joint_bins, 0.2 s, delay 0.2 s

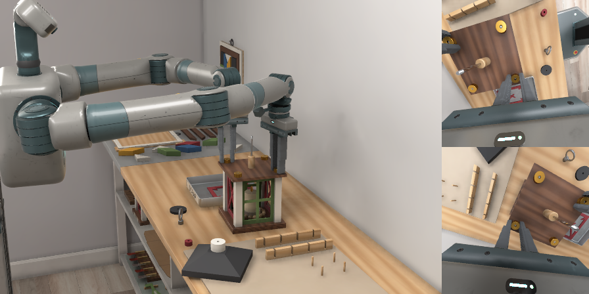R joints 96 10 -98 54 -81 88 27, 769 -76 196, 0 0 -100, -28 96 0, 22. L joints 92 20 -87 89 91 -93 -27, 641 52 197, 0 0 -100, -99 11 0, 22. Torso joints 730. Base. Camera 89 -1940 918, 25 92 -31, 97 -26 -1

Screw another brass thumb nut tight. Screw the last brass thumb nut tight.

130 128 123 128 132 126 212 0 130 129 125 128 131 131 41 1 127 128 128 128
